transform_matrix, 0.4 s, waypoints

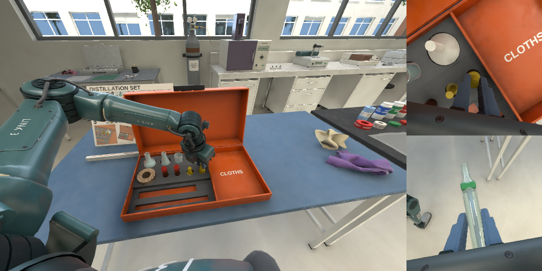R 208 -606 151, 48 15 -86, 54 -83 15, 23. L 453 160 70, 25 -6 -97, -30 -95 -2, 13. Base. Head 20 36. Camera 112 30 470, 76 28 -59, 34 -94 0
right matrix: 0.693 0.536 0.481 0.208 0.538 -0.830 0.150 -0.606 0.480 0.155 -0.864 0.151; gripper: 0.023
left matrix: 0.919 -0.304 0.251 0.453 -0.298 -0.953 -0.060 0.160 0.257 -0.019 -0.966 0.070; gripper: 0.013
base: 0.000 0.000 0.000
head: 0.347 0.628

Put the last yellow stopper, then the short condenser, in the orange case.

right matrix: 0.693 0.536 0.482 0.208 0.538 -0.830 0.150 -0.606 0.480 0.155 -0.864 0.151; gripper: 0.018
left matrix: 0.920 -0.303 0.250 0.452 -0.298 -0.953 -0.060 0.160 0.256 -0.019 -0.966 0.055; gripper: 0.010
head: 0.346 0.628
